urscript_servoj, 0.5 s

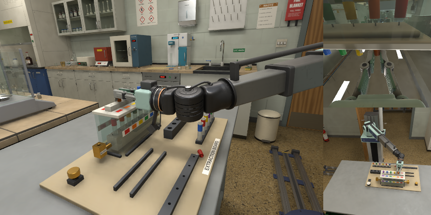R joints -43 82 139 139 -99 -48 -78, 813 478 1064, 100 -8 1, 8 100 0, 12. Torso joints 676. Base. Camera 457 888 1193, 44 -84 -32, -89 -45 -3
servoj([-0.7451, 1.4265, 0.139, 0.139, -1.7212, -0.8335, -1.3631])
rq_move(224)
set_torso([0.676])
set_base([0.000, 0.000, 0.0000])

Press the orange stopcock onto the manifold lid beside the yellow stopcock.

servoj([-0.7454, 1.4289, 0.139, 0.139, -1.6987, -0.8302, -1.3733])
rq_move(184)
